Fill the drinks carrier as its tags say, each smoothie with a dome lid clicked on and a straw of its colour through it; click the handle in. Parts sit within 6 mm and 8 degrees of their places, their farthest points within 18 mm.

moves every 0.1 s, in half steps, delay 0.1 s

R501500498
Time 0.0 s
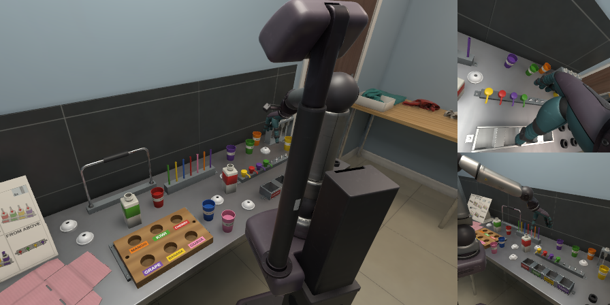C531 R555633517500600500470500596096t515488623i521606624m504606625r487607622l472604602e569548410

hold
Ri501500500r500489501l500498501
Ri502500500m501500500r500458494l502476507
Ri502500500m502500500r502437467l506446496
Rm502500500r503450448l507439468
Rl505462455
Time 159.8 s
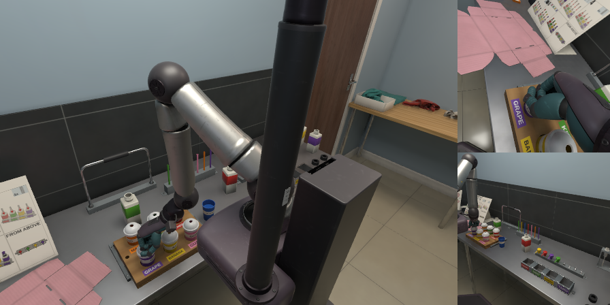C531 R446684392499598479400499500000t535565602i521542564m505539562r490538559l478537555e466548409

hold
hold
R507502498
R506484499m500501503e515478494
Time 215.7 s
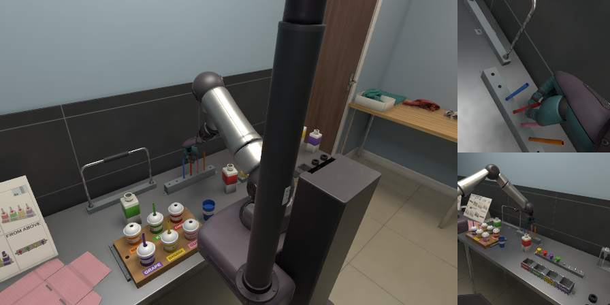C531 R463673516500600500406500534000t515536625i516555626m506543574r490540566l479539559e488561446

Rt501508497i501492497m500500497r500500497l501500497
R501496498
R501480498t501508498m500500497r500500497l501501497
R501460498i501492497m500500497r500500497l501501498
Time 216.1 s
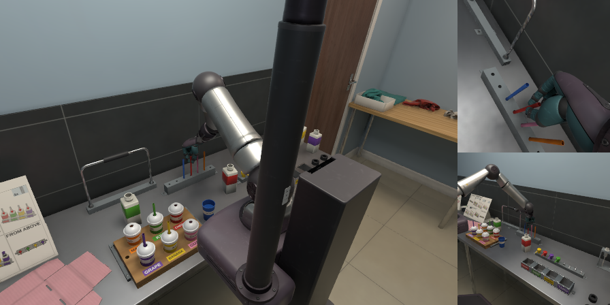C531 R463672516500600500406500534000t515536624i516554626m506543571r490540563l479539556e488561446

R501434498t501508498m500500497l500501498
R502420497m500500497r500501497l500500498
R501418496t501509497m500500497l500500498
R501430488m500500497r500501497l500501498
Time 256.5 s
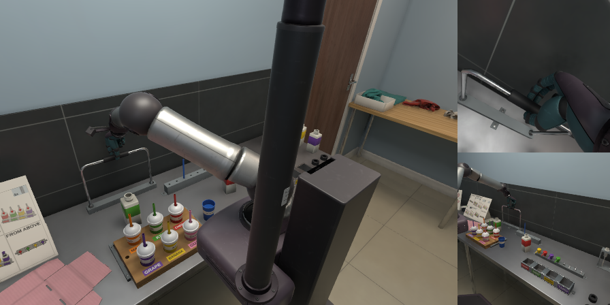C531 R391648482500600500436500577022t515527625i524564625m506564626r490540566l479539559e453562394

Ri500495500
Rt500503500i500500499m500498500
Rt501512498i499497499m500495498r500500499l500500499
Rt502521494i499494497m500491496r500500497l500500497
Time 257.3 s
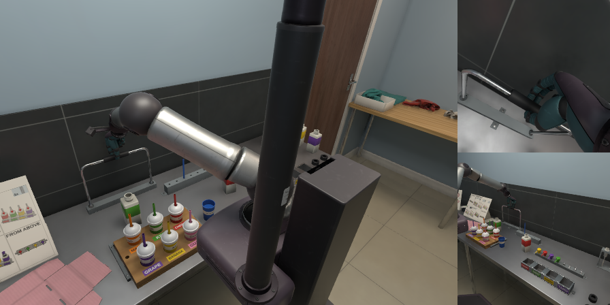C531 R391648482500600500436500577018t515529624i523562625m506563625r490540562l479540555e453562394

R504446498r500500497l500500498e511476496
R505428496
R512424491i499489496r500501497l500500498
R518424486
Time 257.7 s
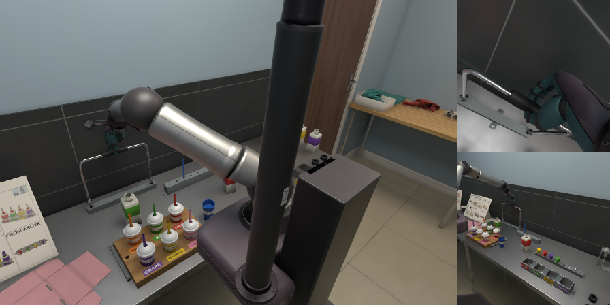C531 R391639482500600500436500577018t515529624i523562626m506562625r490540559l479540553e455557392

R527432475
R536438467r499501499l500501499
R545448454
R556454444
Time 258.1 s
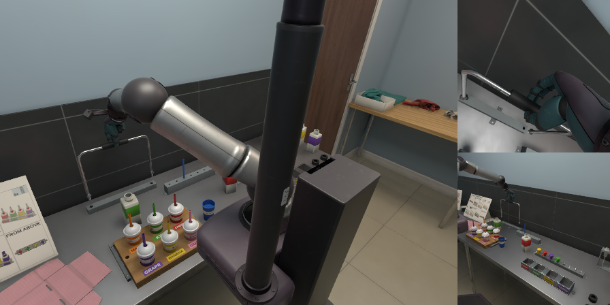C531 R395629477500600500436500577018t515529624i523562625m506562625r490541557l479541552e460549386

R566462434r500501499l500501499e538446434
R575470426e545444429
R583476418
R590484410
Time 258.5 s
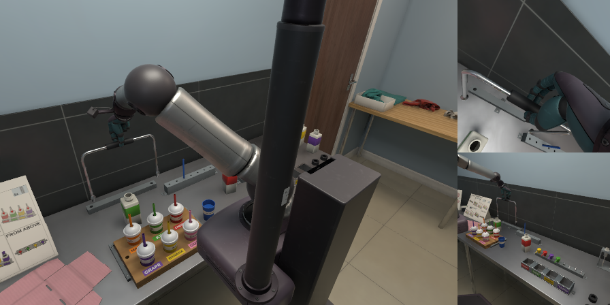C531 R406623466500600500436500577018t515529624i523562625m506562625r490542556l478542551e467539375

R596488405
R600494400
R601494399e585454422
R601496399e584466413
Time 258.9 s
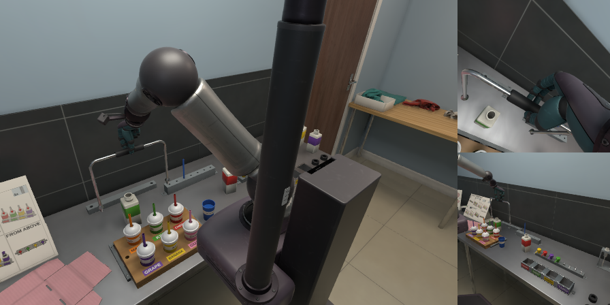C531 R421622450500600500436499577018t515529624i523562625m506562625r490542556l478542551e480529362

R598498402e583476412
R595504406e583480422
R586510415
R577516423
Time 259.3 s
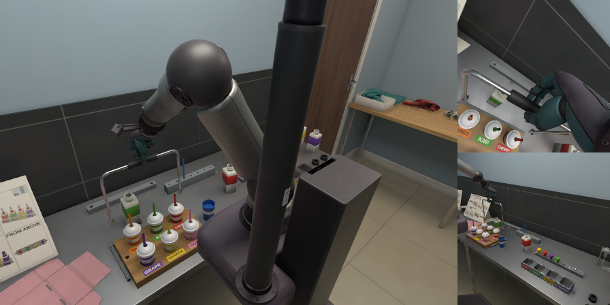C531 R436623434500600500436500577018t515529624i523562625m506562625r490542556l478542551e494525350

R567524433e555496452
R557532443e542500465
R547540455e530494488
R536548467e519486517
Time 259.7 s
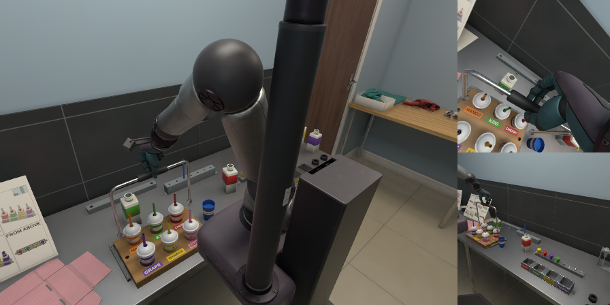C531 R446628424500600500436500577018t515529624i523562625m506562625r490542556l478542551e503524344

R524548478e511478541
R514544488e503478555
R509530495e499482547
Re498490529
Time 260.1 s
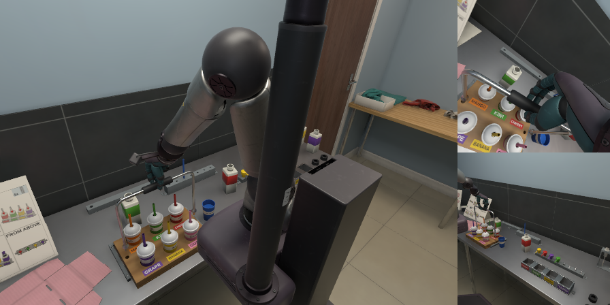C531 R449635421500600500436500577018t515529624i523562625m506562625r490542556l478542551e504520351

R504506498e499496512
Re499500502
Re500502500
Re498502499
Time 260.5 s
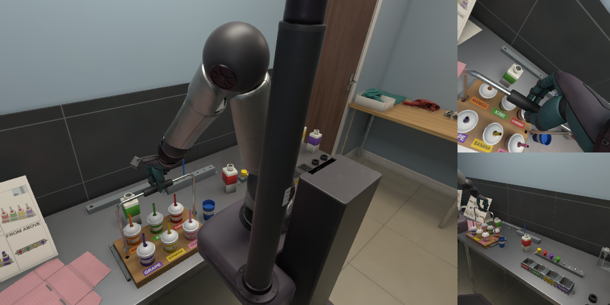C531 R449636420500600500436500577018t515529624i523562625m506562625r490542556l478542551e504519353

Re498502499
Re498502499
Re498502499
Re498502499
R503500500
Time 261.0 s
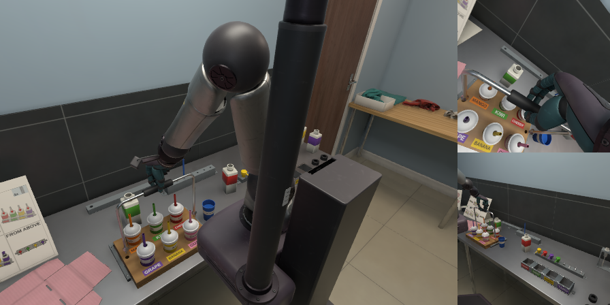C531 R449636420500600500436500577018t515529624i523562625m506562625r490542556l478542551e504519353

R502508501497500500500
R500518503
R501528506
R501530506497502500500
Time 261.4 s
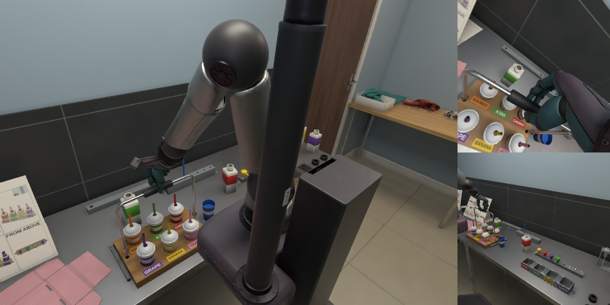C531 R449638420500600499436501577018t515529624i523562625m506562625r490542556l478542551e504518360

R504532505
R503528502
R503526500
R501520498
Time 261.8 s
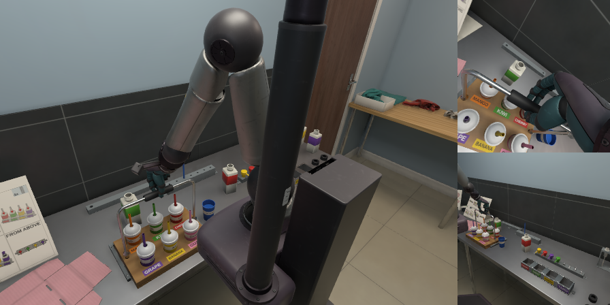C531 R449643421500600498437502577018t515529624i523562625m506562625r490542556l478542551e503516373

R501514498
hold
hold
hold
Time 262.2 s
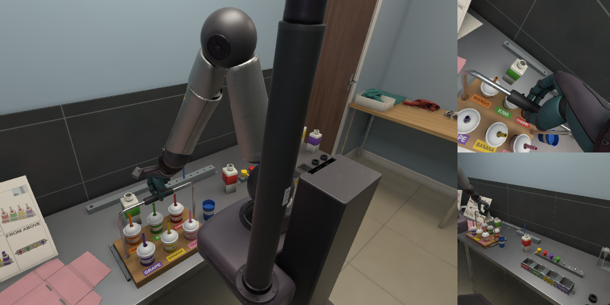C531 R449646421500600498437502577018t515529624i523562625m506562625r490542556l478542551e501516376

hold
R503500500t501512497i499494498m500494498
R503502500t499500500i500499500m500499500e504498518
R501508496t500498500i500502500m500502500e499500522
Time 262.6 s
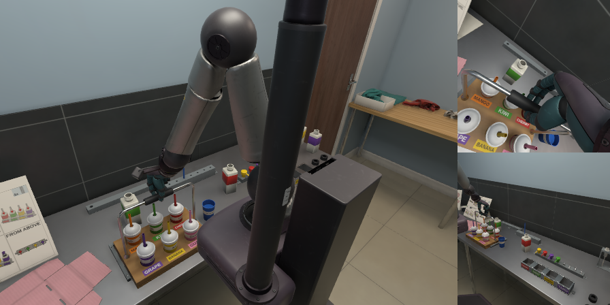C531 R449646421500600498437502577020t514527625i523562625m506563626r490542556l478542551e501516377

R497512490502498501500t500496500i500504500m500504500e493502520
R495516484t501491500i500511500m500511500r500499502l500499501
R493520480i500512500m500512500r500497503l501497503
R495522481503500500500i500508500m500508500r500499506l500499504
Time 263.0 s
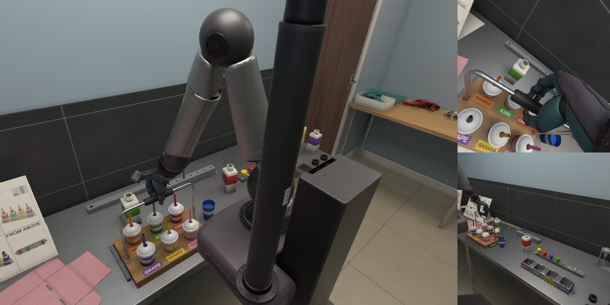C531 R448648419500600499436501577038t515520625i524572626m506573626r490541558l478540552e499517379

R495522484t500499500r500499504l500499503
R496524489r500500503l500501504
R499524494r500500502
R501524498r500500502e476512527
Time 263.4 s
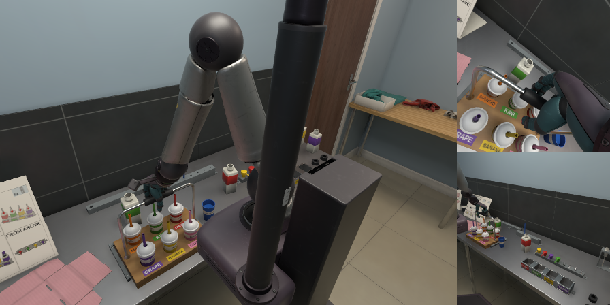C531 R446652417500600500436500577042t515519625i524575625m506576626r490540561l478540557e495519380

R504522498l500500501e480510530
Rr500500505
R504520495
Rr500500507l501500501
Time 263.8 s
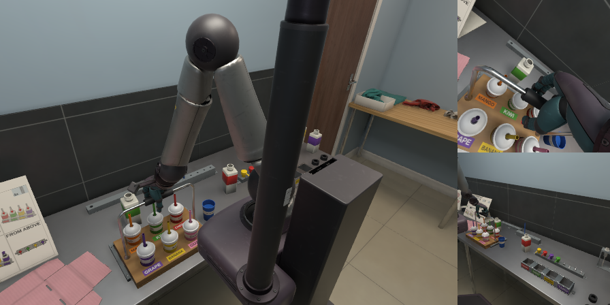C531 R446653417500600502436498577042t515519625i524575625m506576626r490540560l478540558e493519382

hold
Rr500500508
R505518494494498501500r500500509l500499501
Rr499501509
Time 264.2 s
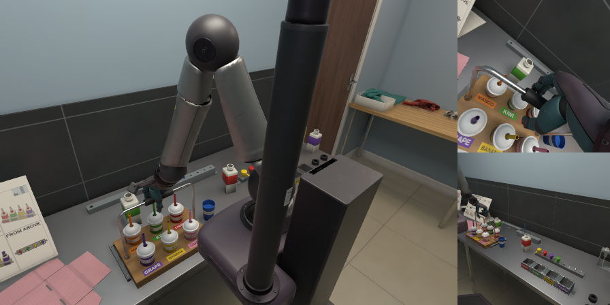C531 R446653417500600503436498577042t515519625i524575625m506576626r491539561l478540559e494519382

Rr499501510
Rr499501510
Rr500502510
R504510498t500488500i500511500m500511500r500503510
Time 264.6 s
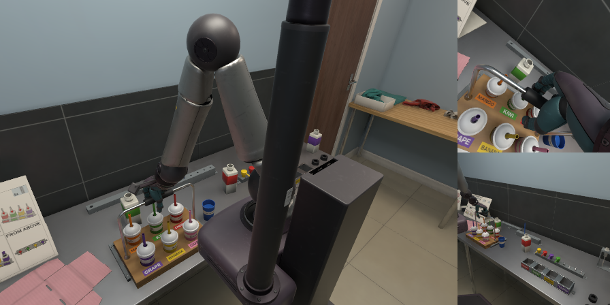C531 R446652417500600503436498577042t515519625i524575625m506576626r490538563l478539559e494519382

R503492500t500484500i500515500m500515500r500503511
R503466500i500513500r499503511
R500438503494500501500r499504509
R505418506r499502501
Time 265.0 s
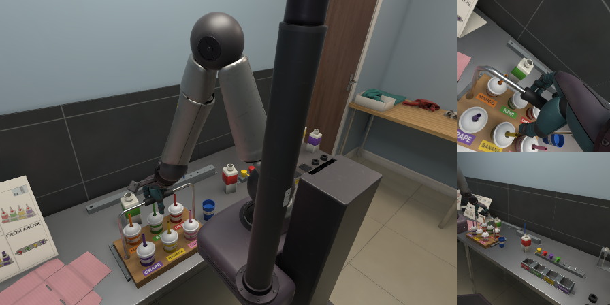C531 R447649417501600501436500577072t515503625i524590626m506590626r490542574l478539559e499517380

R510412510r500499494
R520414526r501498493
R532414550r501498495
R543416566r500500498
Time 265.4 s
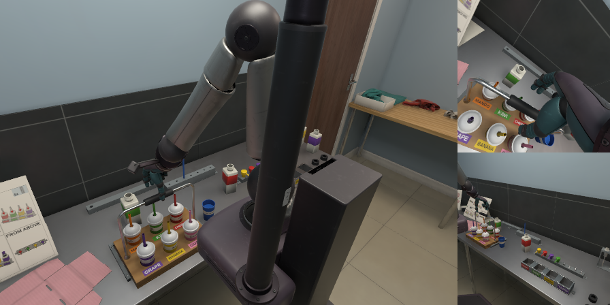C531 R449634420500600500436500577073t515503625i524591626m506590626r490541568l478539559e517512379

R546424568r500500498
R542438560r500500499
R533452546
R521468531
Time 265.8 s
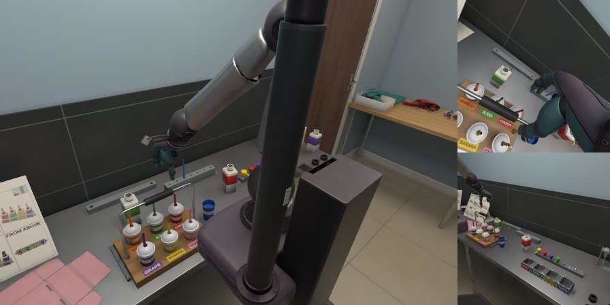C531 R456623431500600500436500577073t515503625i524591626m506590626r490541566l478539559e531511379

R512484517
hold
hold
hold
